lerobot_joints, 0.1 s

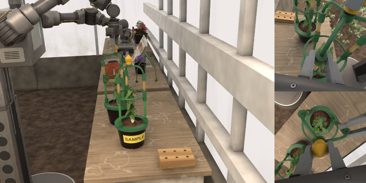R joints 125 -17 -132 72 -47 47 -142, 550 58 467, 0 0 -100, 54 84 0, 31. L joints 90 32 -105 74 -39 49 47, 595 120 377, -19 -80 -57, -97 23 0, 21. Torso joints 840. Base. Camera 525 -1654 805, 8 94 -34, 99 -10 -4
{"right_j1.pos": 125.3, "right_j2.pos": -17.0, "right_j3.pos": -131.7, "right_j4.pos": 72.1, "right_j5.pos": -46.7, "right_j6.pos": 47.2, "right_j7.pos": -142.1, "right_grip.pos": 28, "left_j1.pos": 89.5, "left_j2.pos": 32.3, "left_j3.pos": -104.7, "left_j4.pos": 73.5, "left_j5.pos": -38.8, "left_j6.pos": 49.0, "left_j7.pos": 46.9, "left_grip.pos": 19, "t1.pos": 840.1, "forward.pos": 0.0, "left.pos": 0.0, "turn_left.pos": 0.0}

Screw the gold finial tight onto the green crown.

{"right_j1.pos": 122.7, "right_j2.pos": -15.9, "right_j3.pos": -126.3, "right_j4.pos": 70.0, "right_j5.pos": -55.6, "right_j6.pos": 44.5, "right_j7.pos": -119.1, "right_grip.pos": 25, "left_j1.pos": 89.5, "left_j2.pos": 32.3, "left_j3.pos": -104.6, "left_j4.pos": 73.7, "left_j5.pos": -38.8, "left_j6.pos": 48.8, "left_j7.pos": 47.0, "left_grip.pos": 16, "t1.pos": 840.1, "forward.pos": 0.0, "left.pos": 0.0, "turn_left.pos": 0.0}
